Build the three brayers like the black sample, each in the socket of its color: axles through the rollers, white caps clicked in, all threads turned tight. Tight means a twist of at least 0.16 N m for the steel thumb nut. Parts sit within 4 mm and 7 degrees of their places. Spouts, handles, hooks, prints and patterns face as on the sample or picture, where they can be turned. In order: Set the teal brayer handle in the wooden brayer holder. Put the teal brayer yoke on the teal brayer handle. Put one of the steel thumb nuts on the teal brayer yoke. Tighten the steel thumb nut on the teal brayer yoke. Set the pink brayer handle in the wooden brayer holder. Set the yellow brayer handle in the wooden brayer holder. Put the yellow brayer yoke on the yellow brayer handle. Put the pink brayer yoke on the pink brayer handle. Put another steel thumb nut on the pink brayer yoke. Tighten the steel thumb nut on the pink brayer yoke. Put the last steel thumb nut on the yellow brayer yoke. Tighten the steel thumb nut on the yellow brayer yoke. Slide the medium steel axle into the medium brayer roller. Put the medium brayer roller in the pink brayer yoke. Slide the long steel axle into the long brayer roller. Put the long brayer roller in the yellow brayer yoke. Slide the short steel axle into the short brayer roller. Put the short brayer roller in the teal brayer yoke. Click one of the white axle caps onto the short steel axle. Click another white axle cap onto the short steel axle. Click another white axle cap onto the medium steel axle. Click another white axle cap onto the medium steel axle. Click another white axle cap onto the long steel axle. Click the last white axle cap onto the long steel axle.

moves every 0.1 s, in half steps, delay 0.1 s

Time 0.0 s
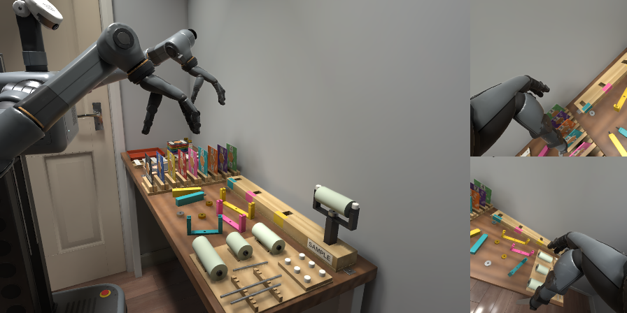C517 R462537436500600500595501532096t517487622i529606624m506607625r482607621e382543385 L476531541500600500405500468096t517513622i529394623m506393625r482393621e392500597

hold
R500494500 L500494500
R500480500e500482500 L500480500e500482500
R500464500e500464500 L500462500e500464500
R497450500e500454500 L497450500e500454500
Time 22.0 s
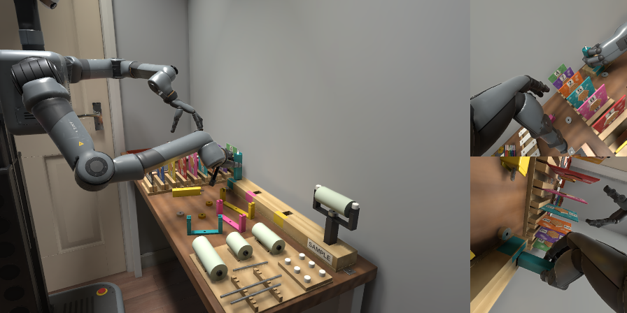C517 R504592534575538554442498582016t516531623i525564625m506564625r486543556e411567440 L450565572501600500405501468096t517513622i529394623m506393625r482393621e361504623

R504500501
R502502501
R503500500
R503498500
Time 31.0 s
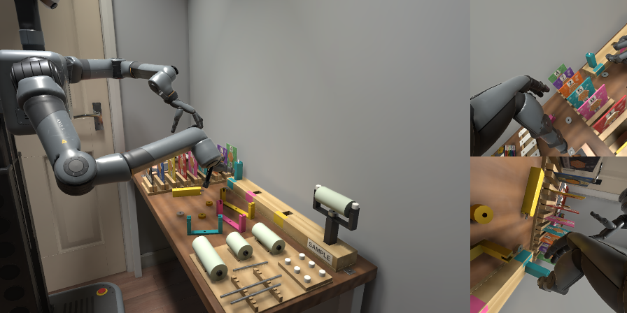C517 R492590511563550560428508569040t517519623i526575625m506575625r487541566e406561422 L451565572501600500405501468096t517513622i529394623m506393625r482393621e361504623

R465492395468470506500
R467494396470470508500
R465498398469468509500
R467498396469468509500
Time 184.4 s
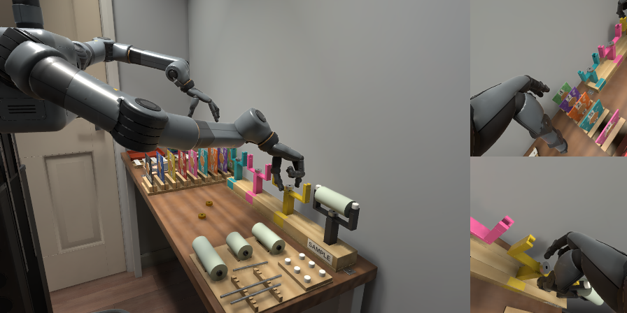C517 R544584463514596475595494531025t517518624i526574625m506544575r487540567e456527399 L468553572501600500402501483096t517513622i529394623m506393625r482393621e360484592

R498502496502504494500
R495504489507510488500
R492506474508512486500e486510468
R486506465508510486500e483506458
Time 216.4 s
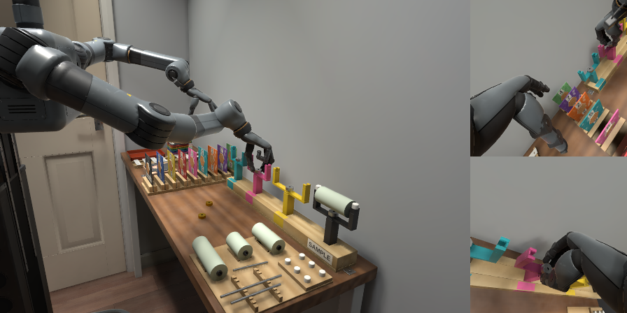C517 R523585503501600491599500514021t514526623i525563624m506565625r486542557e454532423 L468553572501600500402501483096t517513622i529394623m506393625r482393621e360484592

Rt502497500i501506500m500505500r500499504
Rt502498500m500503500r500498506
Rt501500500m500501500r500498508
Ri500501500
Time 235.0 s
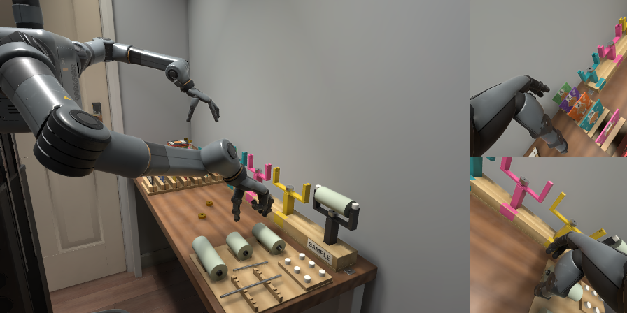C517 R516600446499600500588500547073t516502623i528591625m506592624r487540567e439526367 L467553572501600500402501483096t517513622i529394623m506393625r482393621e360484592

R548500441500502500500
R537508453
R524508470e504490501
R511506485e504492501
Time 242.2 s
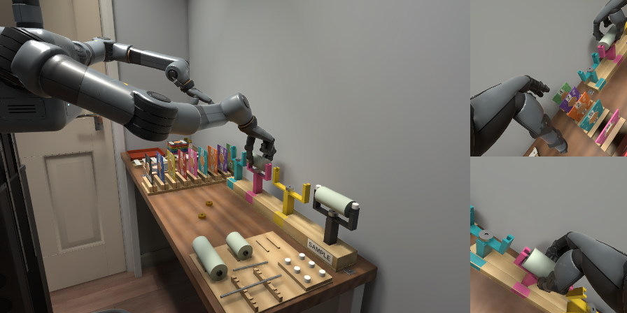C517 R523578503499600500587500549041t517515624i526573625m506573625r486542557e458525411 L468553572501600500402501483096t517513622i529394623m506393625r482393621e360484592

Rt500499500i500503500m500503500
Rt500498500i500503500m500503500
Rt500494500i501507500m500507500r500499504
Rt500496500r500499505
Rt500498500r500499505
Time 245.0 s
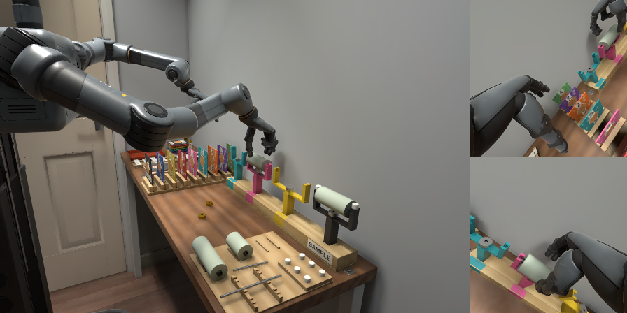C517 R524570503499600500587500550054t517511624i527581625m506582625r487540566e454534415 L468553572501600501402501483096t517513622i529394623m506393625r482393621e360484592

hold
hold
hold
R500488490500506500500t500504500i500496500m500496500
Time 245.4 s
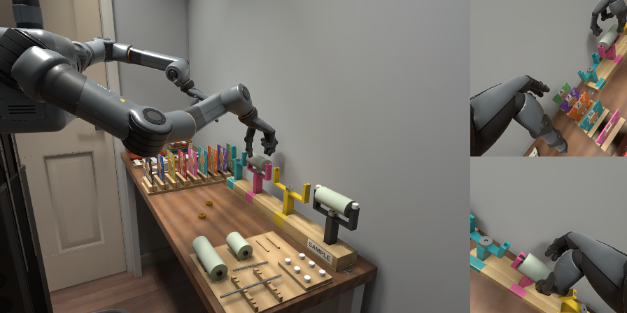C517 R523570503500600500587500550054t517511624i527581625m506582625r487540566e454534415 L468553572501600501402501483096t517513622i529394623m506393625r482393621e360484592

R498478476500512500500t500510500i499491500m500490500
R495472452500520500500t500503500i500499500m500499500
R495470429500528500500t500509499i500496499m500496499r500500498
R494478409500534500500t500502500i500496500m500497500r500500501
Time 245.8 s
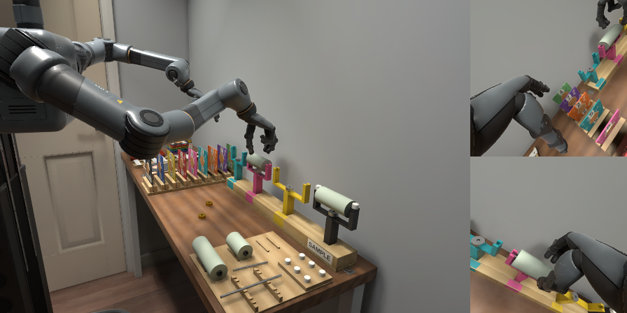C517 R523565493500600500593500537043t517518624i526577625m506577625r487540566e453535408 L468553572501600500402501483096t517513622i529394623m506393625r482393621e360484592

R493490398500536500500t500504500r500500501
R493502394500536500500t500502500m500496500r500500501
R492508393499536502500t500507499i500498499m500497499r500500499
R491514394499536502500t499501500i500499500m500499500r500500499e470510439
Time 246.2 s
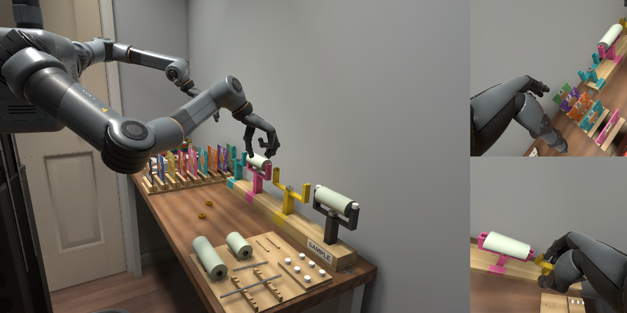C517 R521564471500600501599500511033t517522623i526571625m506571624r487540567e448539395 L468553572501600500402501483096t517513622i529394623m506393625r482393621e360484592

R492518395499536502500t500504500i500497500m500498500e468506442
R493520394499536502500t500508498i500494499m500495499r500500498
R492524395499536502500t500499500i500501500m500500501r500500501
R491526397498536499500m500502500
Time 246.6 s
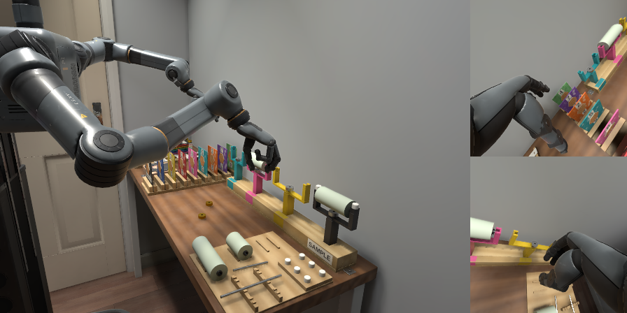C517 R520568449500600501599500484022t517529622i525567624m506568624r487540565e440541383 L468553572501600500402501483096t517513622i529394623m506393625r482393621e360484592

R493528398498536499500m500503501
R493532398499536502500t500497501
R491534400499536502500e464502461
R493538401500536500500e465500462
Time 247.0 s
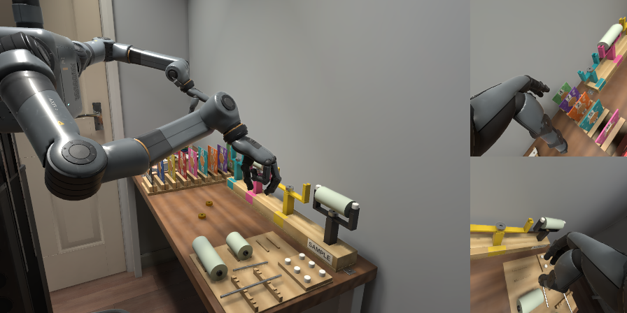C517 R518575427500600501591500459032t517523624i526571625m506571625r487540567e431542374 L468553572501600500402501483096t517513622i529394623m506393625r482393621e360484592

R493540401498534499500
R493544404497534500500
R493550408499536502500
R493556411500536500500
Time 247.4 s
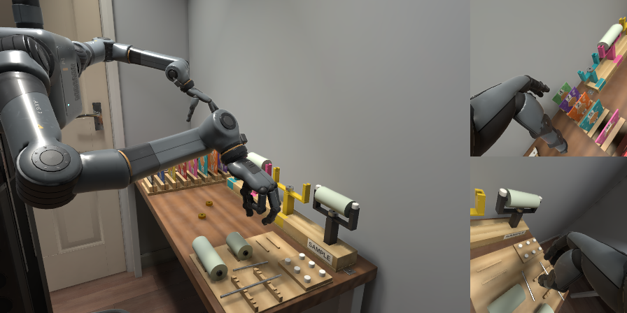C517 R517584406500600500577500436032t517523624i526571625m506571625r487540567e424544369 L468553572501600500402501483096t517513622i529394623m506393625r482393621e360484592

R493562418500536500500
R493568431500534500500
R496570445498532499500e491512509
R497556463498524499500
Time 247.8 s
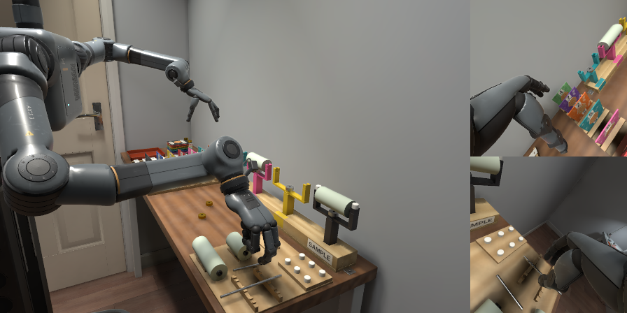C517 R516599391500600500559500419032t517523624i526571625m506571625r487540567e420547369 L468553572501600501402501483096t517513622i529394623m506393625r482393621e360484592

R499538482500514500500
R499520494500506500500
hold
hold
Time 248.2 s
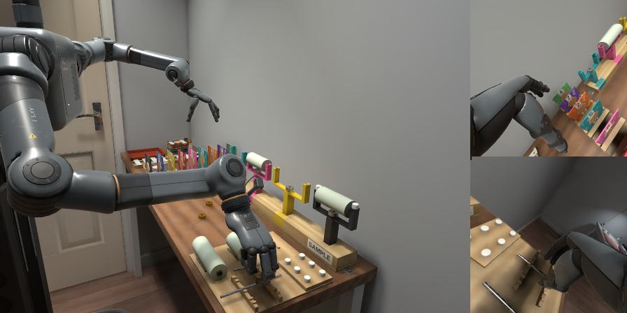C517 R516604388500600500553500415032t517523624i526571625m506571625r487540567e420548370 L468553572501600500402501483096t517513622i529394623m506393625r482393621e360484592

hold
hold
hold
R501498498
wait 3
R498508499t500506500i500496500m500495500
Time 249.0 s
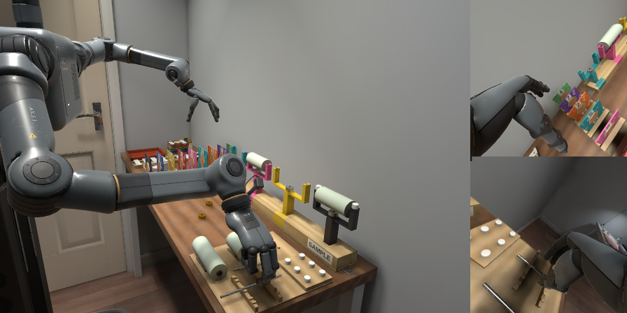C517 R516604388500600500553500415032t517523624i526571625m506571625r487540567e420548370 L468553572501600501402501483096t517513622i529394623m506393625r482393621e360484592

R498516499
R497528500t500506500i500495500m500495500
R497532500t500505500i500495500m500495500
R498528499499500502500t500504500i500495500m500495500
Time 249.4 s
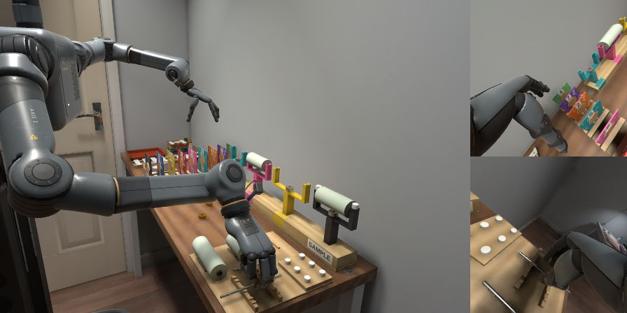C517 R515609388500600500553500415020t517529624i525566625m506565625r487540567e420549372 L468553572501600501402501483096t517513622i529394623m506393625r482393621e360484592

R500518500t500505500i500495500m500495500
R500508500t500505500i500495500m500494500
Rt500505500i500495500m500495500
R500500500t500505500i500495500m500494500
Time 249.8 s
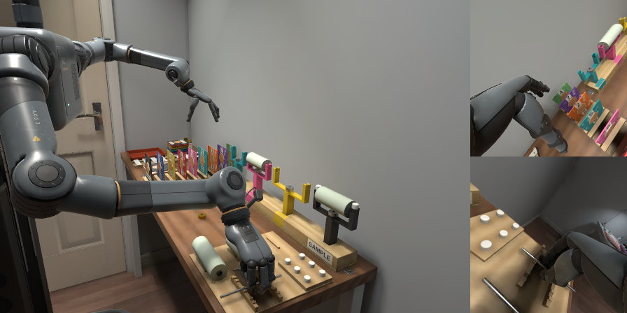C517 R515611388499600500553500415008t517535624i525560625m506559625r487540567e420550372 L468553572501600500402501483096t517513622i529394623m506393625r482393621e360484592

Rt500505500i500495500m500494500
Rt500501500i500495500m500494500
Ri499495500m500499499
Rt500506498i500498499m500497498
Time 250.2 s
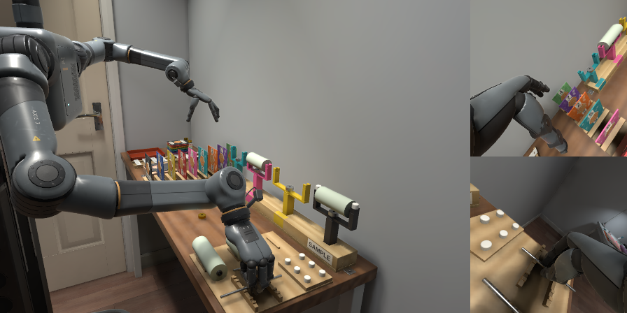C517 R516611388500600500553500415003t517535624i524556625m506554626r487540567e420550373 L468553572501600500402501483096t517513622i529394623m506393625r482393621e360484592

Rt501514496i500497498m500496497r500500497
Rt502519493i500495497m500493496
Ri499493497m500492496r500500497
R500498500r500500497
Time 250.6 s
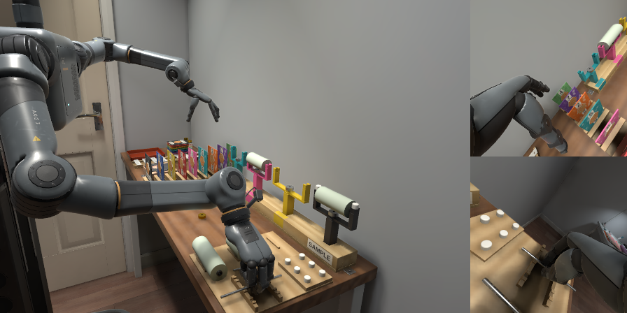C517 R515611388500600500553500415001t517538624i524556624m506555625r487540564e420550373 L468553572501600500402501483096t517513622i529394623m506393625r482393621e360484592

R500492500r500500497
R500486497r500500497
R497480498498492499500i499492497r500500497
R494474495500484497500
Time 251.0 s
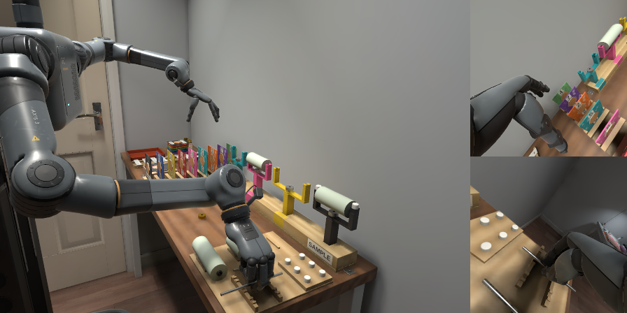C517 R515609388500600499555499417000t517539623i524556624m506555625r487540561e419549371 L468553572501600500402501483096t517513622i529394623m506393625r482393621e360484592

R491472491499470494500r500501497
R488476489498460493500e463468446
R483480485497452490500e455460440
R481484486497448490500r500501499e449454441
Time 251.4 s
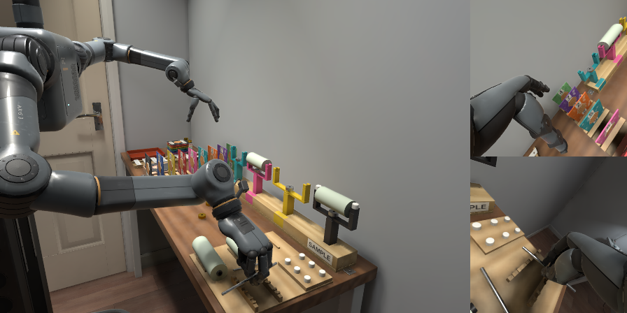C517 R513604386505600498576495435000t517538623i524556624m506555625r487541558e412543361 L468553572501600500402501483096t517513622i529394623m506393625r482393621e360484592

R480486483497448490500e448450445
R480488483498448489500e452446450
R479490482498448489500
R479494482497446490500
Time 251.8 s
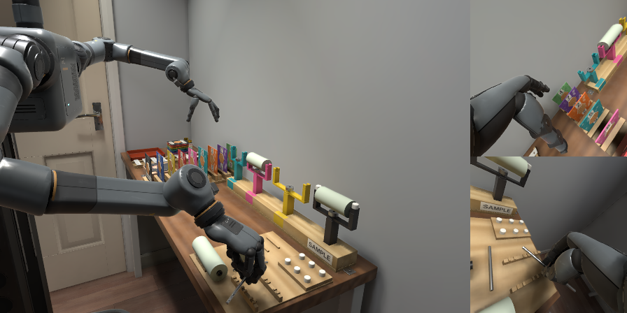C517 R509601382513599500594487468000t517539623i524556624m506555625r487542557e402532350 L468553572501600500402501483096t517513622i529394623m506393625r482393621e360484592

R479500482497446490500
R479508482498448489500
R482516484498448489500
R487518488498448489500
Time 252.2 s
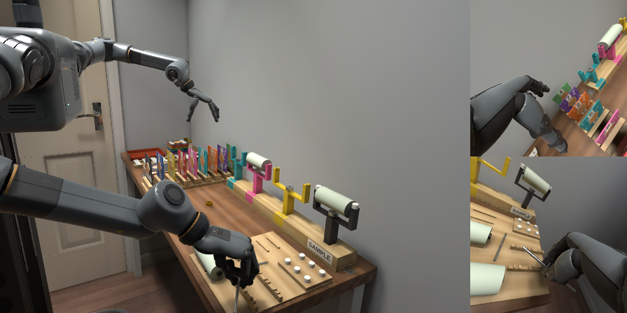C517 R505602379520598504598480507000t517539623i524556624m506555625r487542557e396524345 L467553572501600500402501483096t517513622i529394623m506393625r482393621e360484592

R490524490499448492500
R493526492499450492500
R498524496499458492500
R498522499499468494500
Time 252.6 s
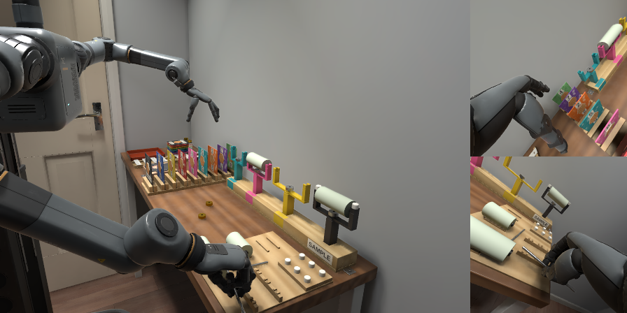C517 R503608377524597510587474541000t517539623i524556624m506555625r487542557e398522345 L468553572501600501402501483096t517513622i529394623m506393625r482393621e360484592

R500516500500482497500
R500510500501492498500
R499506502
R500502500500500500500
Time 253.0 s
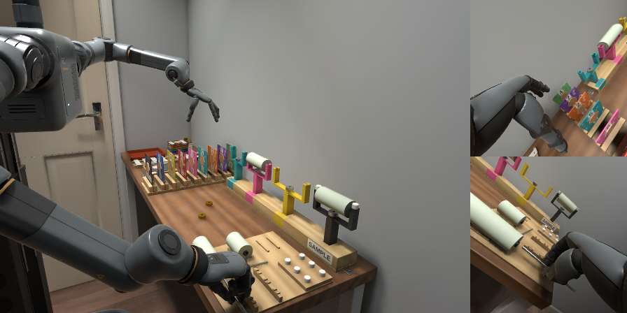C517 R503610377524596513583473549000t517539623i524556624m506555625r487542557e400523346 L468553572501600501402501483096t517513622i529394623m506393625r482393621e360484592

hold
hold
R498500506498500499500
R496500509497498498500
R493500512
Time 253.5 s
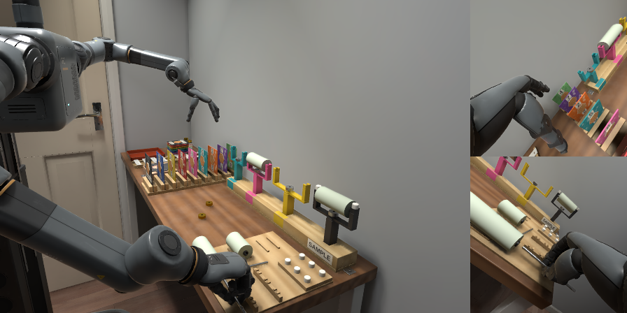C517 R503610378524596512583473549000t517539623i524556624m506555625r487542557e400523346 L468553572501600501402501483096t517513622i529394623m506393625r482393621e360484592

R493498512498500499500
R493500512
R495500511
hold
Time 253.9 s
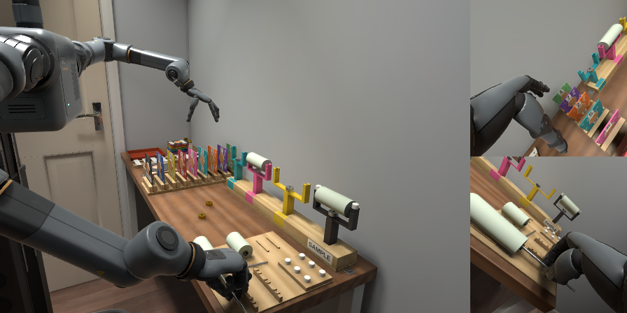C517 R502610381525596511582473550000t517539623i524556624m506555625r487542557e398524346 L468553572501600501402501483096t517513622i529394623m506393625r482393621e360484592

hold
R499500502
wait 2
R498498506
R493500512
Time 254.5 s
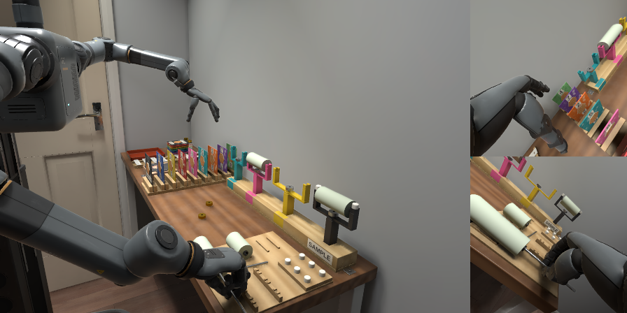C517 R501610381525596511582473550000t517539623i524556624m506555625r487542557e398524346 L468553572501600501402501483096t517513622i529394623m506393625r482393621e360484592

R490500520
R487500525
R486500529
R487500528
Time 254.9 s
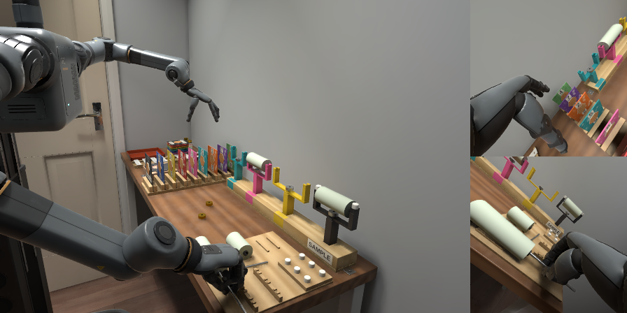C517 R499610386525596511582473550000t517539623i524556624m506555625r487542557e396526346 L468553572501600501402501483096t517513622i529394623m506393625r482393621e360484592

R488500523
R491500516
R496500509
hold
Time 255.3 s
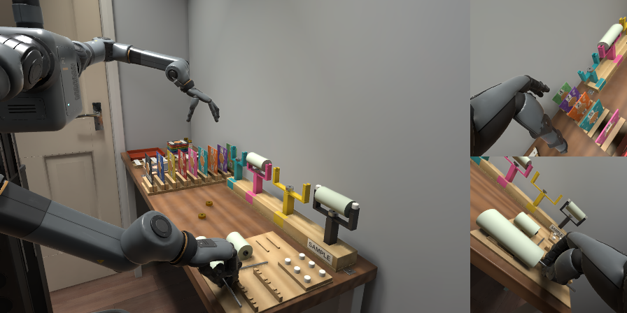C517 R497610390525596511582473550000t517539623i524556624m506555625r487542557e394527346 L468553572501600501402501483096t517513622i529394623m506393625r482393621e360484592

hold
hold
Rt501508498i500496499m500496499
Rt501500500i500499500m500499500
Rt500499500i500501500m500501500
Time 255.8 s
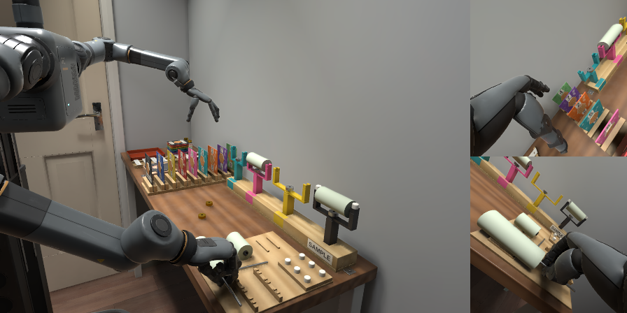C517 R497610390525596511582473550002t517537624i524557625m506555625r487542557e395527346 L468553572501600501402501483096t517513622i529394623m506393625r482393621e360484592

Rt500499500i500502500m500502500
Rt500499499i500503499m500503499
Rt500498500i500503500m500503500
Rt500494500i501505500m500506500r500499503
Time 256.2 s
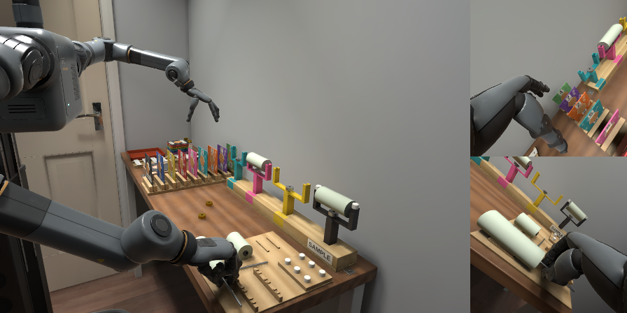C517 R497610390525596511582473550007t517536623i525559624m506558625r487542557e395527346 L468553572501600501402501483096t517513622i529394623m506393625r482393621e360484592

Rt500495500r500499505
Rr500499505
Rr500499506
Rr500499505
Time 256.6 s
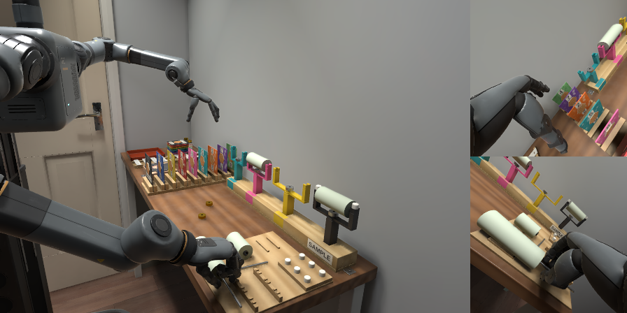C517 R497610390525596511582473550016t517531623i525563625m506563625r487541563e395527346 L468553572501600501402501483096t517513622i529394623m506393625r482393621e360484592

hold
hold
hold
R502500494499500502500
R509500484498500506500
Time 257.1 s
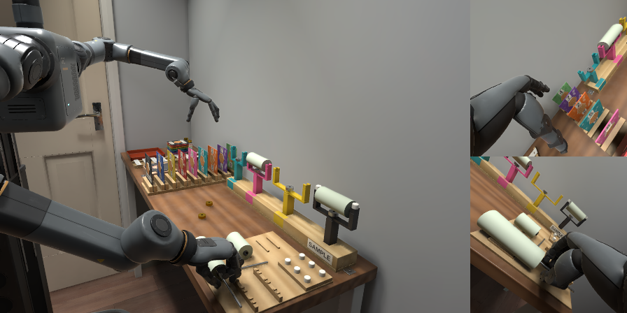C517 R497610390525596511582473550016t517531623i525563625m506563625r487540566e395526346 L468553572501600501402501483096t517513622i529394623m506393625r482393621e360484592

R517500470496500509500
R524498460493500512500
R525498456492500514500
R526498454492500514500
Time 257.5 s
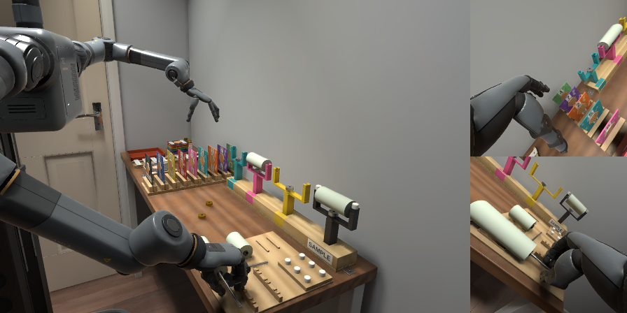C517 R501611382517598507584482551016t517531623i525563625m506563625r487540566e405517345 L468553572501600501402501483096t517513622i529394623m506393625r482393621e360484592

R526500454494500515500
R527498453494500515500
R525498452492500514500
R521498454492500514500
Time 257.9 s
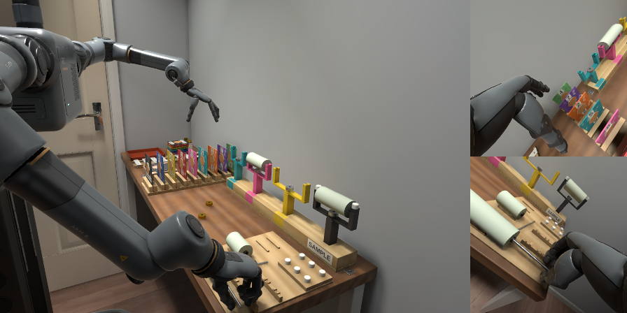C517 R507611372506600502585494552016t517531623i525563625m506563625r487540566e418507347 L468553572501600501402501483096t517513622i529394623m506393625r482393621e360484592

R511498461495504511500
R497500470499510509500
R485502484501512506500
R482498497500510503500
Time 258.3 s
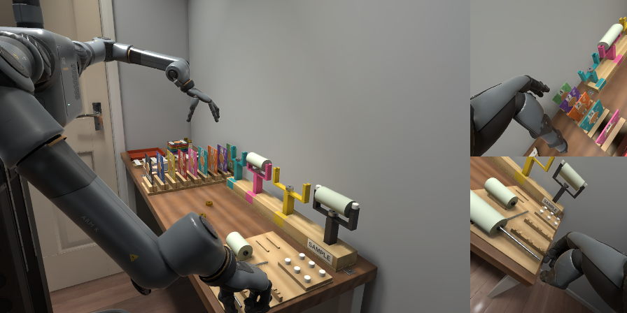C517 R507610365499600500588501547016t517531623i525563625m506563625r487540566e421503349 L468553572501600501402501483096t517513622i529394623m506393625r482393621e360484592

R481498509502506501500
R487498518
R489500522500502500500
R487500528
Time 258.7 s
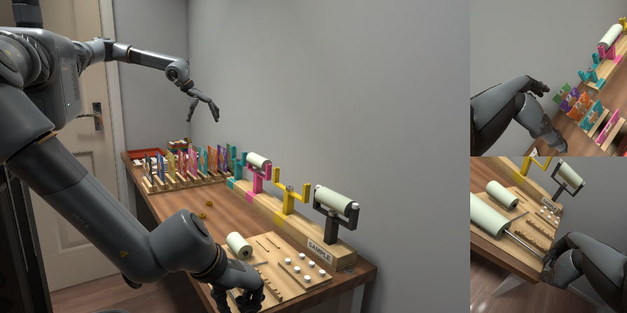C517 R504610368499600500590501544016t517531623i525563625m506563625r487540566e419502347 L468553572501600501402501483096t517513622i529394623m506393625r482393621e360484592

R485500531
R481498536
R481498540
R481500540
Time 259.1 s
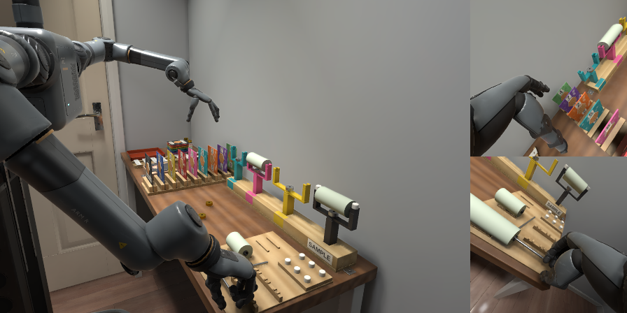C517 R500610376499600500590501544016t517531623i525563625m506563625r487540566e417501347 L468553572501600501402501483096t517513622i529394623m506393625r482393621e360484592

R481500540
R481500540
R481498536
R486498529
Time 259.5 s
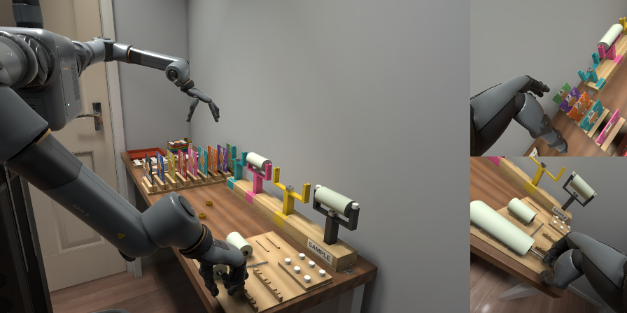C517 R496610384499600500590501544016t517531623i525563625m506563625r487540566e416502346 L468553572501600501402501483096t517513622i529394623m506393625r482393621e360484592

R490500520
R496500509
hold
hold
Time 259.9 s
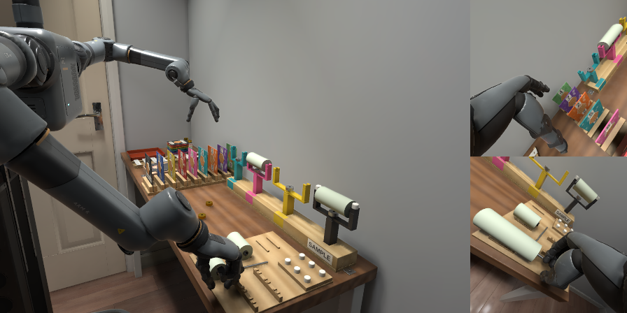C517 R495610387499600500590501544016t517531623i525563625m506563625r487540566e415502346 L468553572501600501402501483096t517513622i529394623m506393625r482393621e360484592

hold
R498500503
R495500506
R496500509
R497500508
